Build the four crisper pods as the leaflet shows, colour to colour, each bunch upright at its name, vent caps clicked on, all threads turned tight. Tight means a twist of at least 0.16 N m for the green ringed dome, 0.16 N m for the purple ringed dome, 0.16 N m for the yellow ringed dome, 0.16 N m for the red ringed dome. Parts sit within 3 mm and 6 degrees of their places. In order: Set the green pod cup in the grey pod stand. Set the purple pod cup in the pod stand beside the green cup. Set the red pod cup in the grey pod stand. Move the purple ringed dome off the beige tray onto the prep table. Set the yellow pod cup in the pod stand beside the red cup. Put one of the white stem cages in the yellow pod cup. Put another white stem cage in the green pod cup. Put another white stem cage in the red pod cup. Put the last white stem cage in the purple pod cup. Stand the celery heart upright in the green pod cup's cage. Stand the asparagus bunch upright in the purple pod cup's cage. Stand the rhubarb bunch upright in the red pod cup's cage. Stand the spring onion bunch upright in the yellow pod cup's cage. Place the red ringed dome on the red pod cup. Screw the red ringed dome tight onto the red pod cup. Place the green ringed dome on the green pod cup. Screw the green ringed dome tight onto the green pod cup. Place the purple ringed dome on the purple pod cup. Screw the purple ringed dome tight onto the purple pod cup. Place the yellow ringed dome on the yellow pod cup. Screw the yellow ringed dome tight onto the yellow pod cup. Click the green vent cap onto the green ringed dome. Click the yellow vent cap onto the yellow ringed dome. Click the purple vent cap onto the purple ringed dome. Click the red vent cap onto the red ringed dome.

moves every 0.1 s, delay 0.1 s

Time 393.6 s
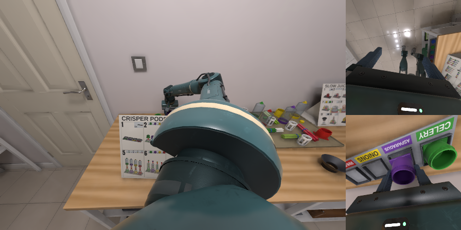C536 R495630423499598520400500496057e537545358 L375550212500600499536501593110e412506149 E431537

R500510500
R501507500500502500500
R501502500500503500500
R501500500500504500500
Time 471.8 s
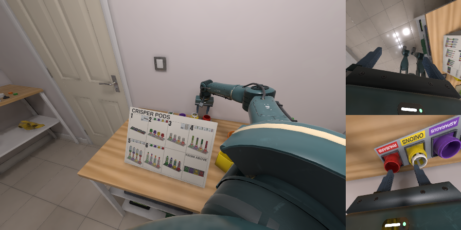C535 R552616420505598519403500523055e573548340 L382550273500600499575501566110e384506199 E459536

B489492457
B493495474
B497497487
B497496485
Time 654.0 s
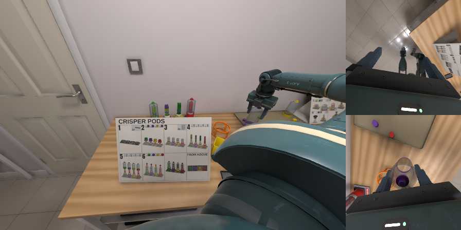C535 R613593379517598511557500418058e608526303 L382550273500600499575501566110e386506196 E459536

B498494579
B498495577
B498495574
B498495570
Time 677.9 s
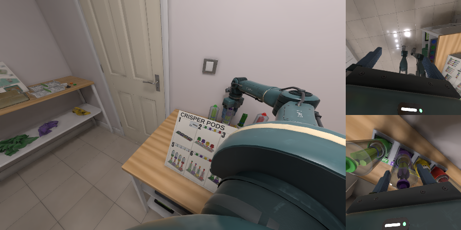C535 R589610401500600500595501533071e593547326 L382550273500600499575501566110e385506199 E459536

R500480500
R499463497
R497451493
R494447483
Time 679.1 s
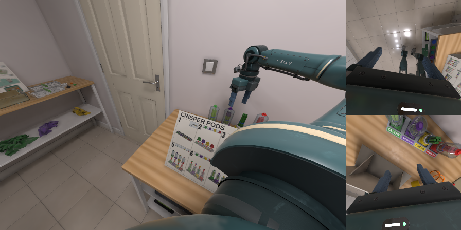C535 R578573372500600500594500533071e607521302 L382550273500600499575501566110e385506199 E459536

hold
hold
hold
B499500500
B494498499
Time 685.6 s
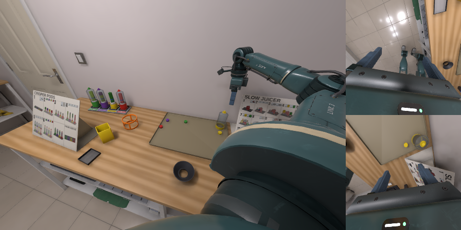C535 R579577389509599496535500594076e596539323 L382550273500600499575501566110e385506199 E459536

R503521529500463495500
R502524530501462496500
R502532530501463496500
R502538528501466496500
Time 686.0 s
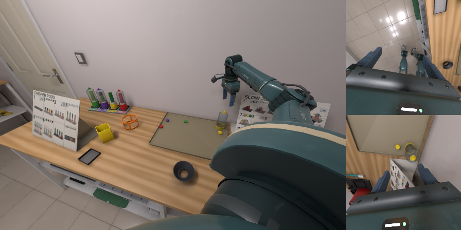C535 R580587402515599503481500598076e589549330 L382550273500600499575501566110e385506199 E459536

R501537520501476497500
R501531510502488498500
R501519504501495499500
R500508501
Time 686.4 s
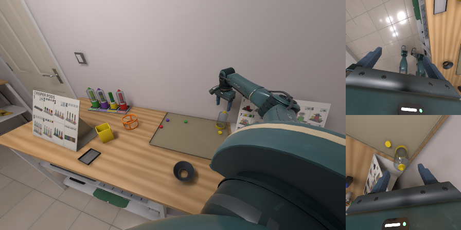C535 R581602409518598509452501588076e587553331 L382550273500600499575501566110e385506199 E459536

hold
hold
hold
hold
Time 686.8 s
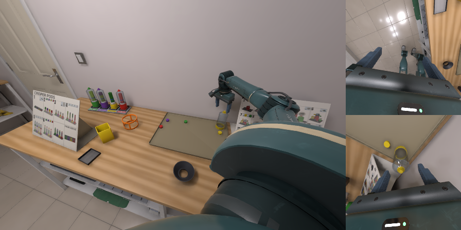C535 R581602409518598509452500588076e587553331 L382550273500600499575501566110e385506199 E459536

hold
R508501500
R515503501
R515510501
R511519501
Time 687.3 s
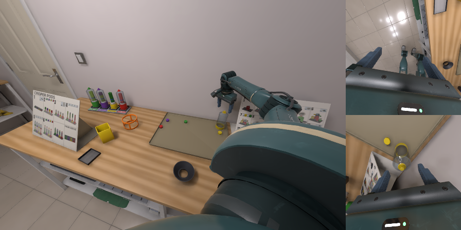C535 R585604409518598509452500588076e587553330 L382550273500600499575501566110e385506199 E459536

R506532500
R502540499
R500534499
R500522500
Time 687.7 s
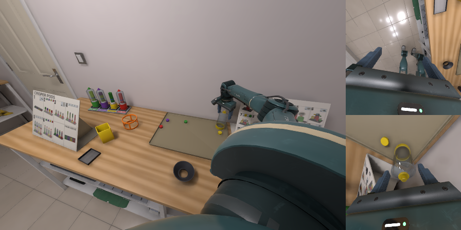C535 R587620409518598509452500588076e586557330 L382550273500600499575501566110e385506199 E459536

R500510500
R500503500
hold
R500500500500501500487
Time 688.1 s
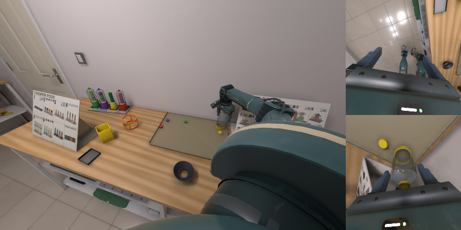C535 R587621409518598509452500588076e586558330 L382550273500600499575501566110e385506199 E459536

R500500500
hold
hold
hold
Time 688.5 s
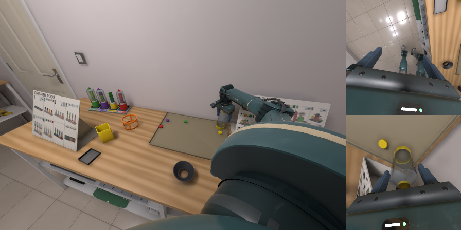C535 R587621409518598509453500588069e586558330 L382550273500600499575501566110e385506199 E459536

hold
R500500500500499500492
hold
hold
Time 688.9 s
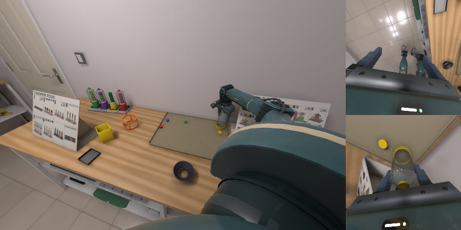C535 R587621409518598509452500588058e586558330 L382550273500600499575501566110e385506199 E459536

hold
R500500500500501500496
R500499500
R500497500
R500490499
R499482498
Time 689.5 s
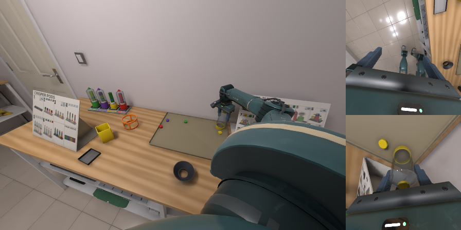C535 R587621409518598509453500588058e586557330 L382550273500600499575501566110e385506199 E459536

R497469492
R495459485
R492456474
R488461465
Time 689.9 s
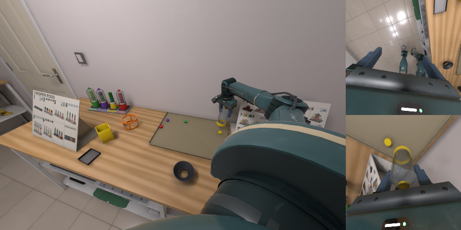C535 R585606405518598510453500588058e594544325 L382550273500600499575501566110e385506199 E459536

R485469457e519438472
R484477453e514447471
R486492456
R489506463499500501500
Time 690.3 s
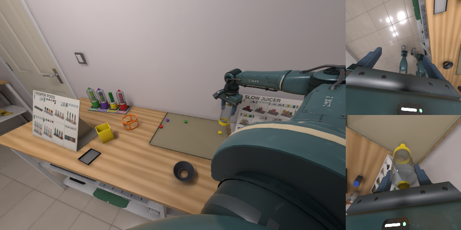C535 R579594385518598510453500588058e600522314 L382550273500600499575501566110e385506199 E459536

R493514477
R497516490
R499511498
hold
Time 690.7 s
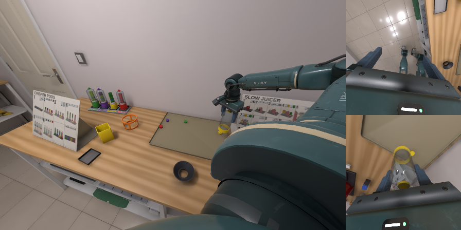C535 R577600378518598509453500588058e601520312 L382550273500600499575501566110e385506199 E459536

hold
hold
B501502500
B504506501
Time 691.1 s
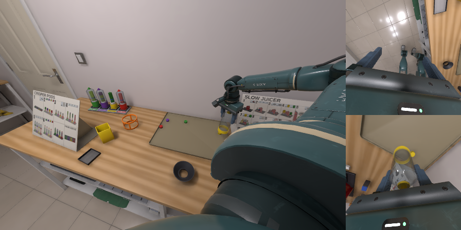C535 R577600379518598509453500588058e601520312 L382550273500600499575501566110e384506199 E459536

B508513502
B512520503
B515526504
B518530504
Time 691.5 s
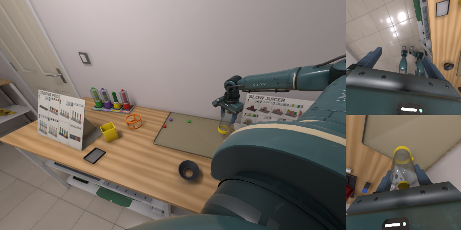C535 R577600379518598509453500588058e601520312 L382550273500600499575501566110e384506199 E459536

B519533504
B520534505
B519533505
B518531504
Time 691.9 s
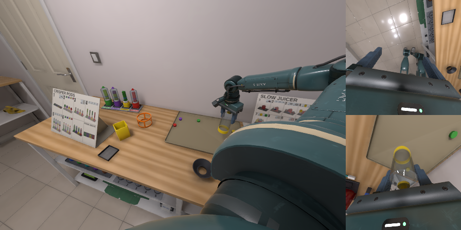C535 R577600379518598509453500588058e601520312 L382550273500600499575501566110e385506199 E459536

B516527504
B513522503
B509515502
B505508501
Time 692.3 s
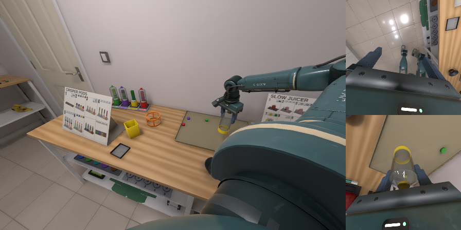C535 R577600379518598509453500588058e602520312 L382550273500600499575500566110e386506199 E459536

B503503501
B505502501
B511504502
B519507503
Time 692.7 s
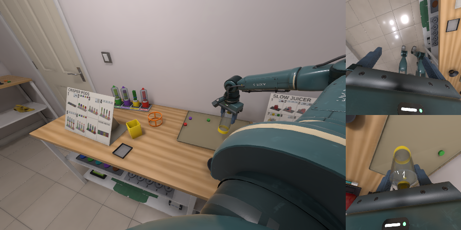C535 R576600379517598509453500588058e600520312 L382550273500600499575501566110e384506199 E459536

B526510504
B532512505
B537514506
B543516507
